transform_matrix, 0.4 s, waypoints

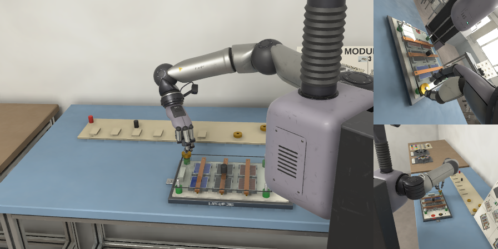R 487 -52 78, -3 1 -100, -94 35 4, 23, tips 13 22 105, 20 56 106, 5 58 106, -8 33 55. Base. Camera -361 642 694, 69 -57 -45, -65 -75 -5
matrix: -0.351 -0.936 -0.033 0.487 -0.936 0.351 0.013 -0.052 -0.001 0.036 -0.999 0.078; gripper: 0.023; thumb: 0.013 0.022 0.105; index: 0.020 0.056 0.106; middle: 0.005 0.058 0.106; ring: -0.008 0.033 0.055
base: 0.000 0.000 0.000

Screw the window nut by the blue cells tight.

matrix: -0.351 -0.936 -0.033 0.487 -0.936 0.351 0.012 -0.052 0.000 0.035 -0.999 0.080; gripper: 0.036; thumb: 0.013 0.015 0.105; index: 0.020 0.063 0.105; middle: 0.005 0.064 0.106
